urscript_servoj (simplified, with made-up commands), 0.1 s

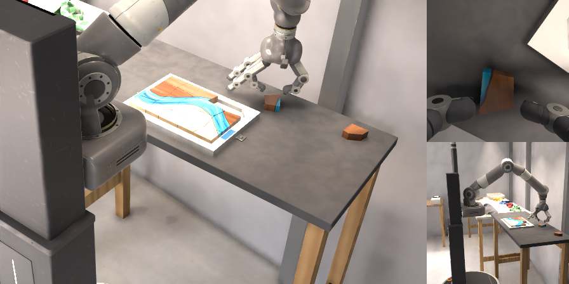R joints 28 48 23 86 -37 59 -134, 670 -133 53, 0 1 -100, -50 87 1, 47, tips 0 -36 158, 30 125 157, 0 35 161, -30 125 157. Torso joints 771. Base. Camera -679 -729 926, 70 40 -59, 55 -83 9
servoj([0.4833, 0.8431, 0.3951, 1.4931, -0.6525, 1.0367, -2.3346])
rq_move(175)
set_thumb([0.000, -0.036, 0.158])
set_index([0.030, 0.125, 0.157])
set_middle([0.000, 0.035, 0.161])
set_ring([-0.030, 0.125, 0.157])
set_torso([0.771])
set_base([0.000, 0.000, 0.0000])

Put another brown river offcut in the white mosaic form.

servoj([0.4814, 0.8490, 0.3916, 1.5015, -0.6534, 1.0109, -2.3194])
set_middle([0.000, 0.035, 0.160])
set_ring([-0.030, 0.124, 0.157])
set_base([0.000, 0.000, 0.0001])
